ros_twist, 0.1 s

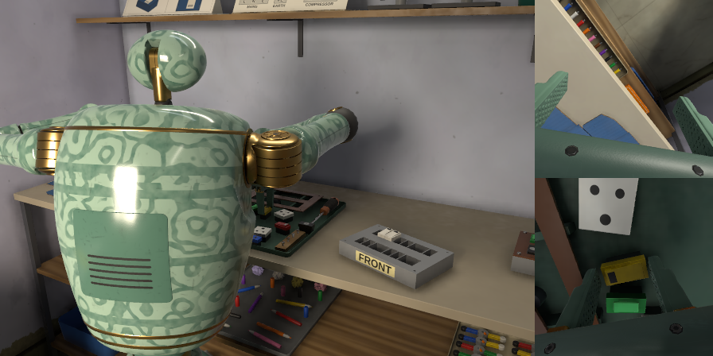R 550 -131 39, 0 0 -100, -95 30 0, 50. L 438 351 126, -1 0 -100, -37 93 0, 110. Base. Camera -815 -396 595, 93 18 -31, 18 -98 -2

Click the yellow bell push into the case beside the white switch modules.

right_twist: {linear: {x: -0.002, y: -0.006, z: -0.007}, angular: {x: 0.00, y: 0.01, z: 0.09}}
right_gripper: {position: 0.034}
left_twist: {linear: {x: 0.000, y: 0.000, z: 0.000}, angular: {x: 0.00, y: 0.00, z: 0.00}}
left_gripper: {position: 0.110}
cmd_vel: {linear: {x: 0.000, y: 0.000}, angular: {z: 0.00}}
